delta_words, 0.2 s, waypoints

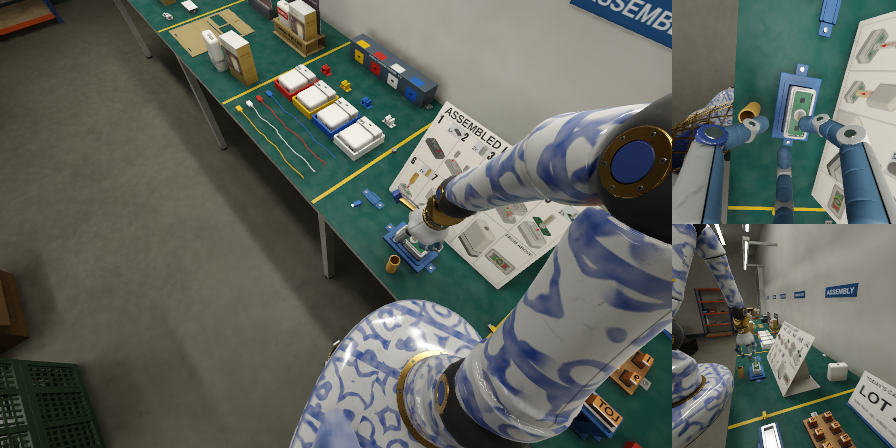R 192 662 319, -6 98 17, 95 0 32, 40, tips 0 -28 146, 24 14 146, -24 14 146. Base. Camera 788, 0 88 47, 100 0 0

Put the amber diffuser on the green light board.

R left 26 down 5 near 23 tipnear 7 ccw 15 tipright 4 open 1t500500500i500500500m500500500 B500500500
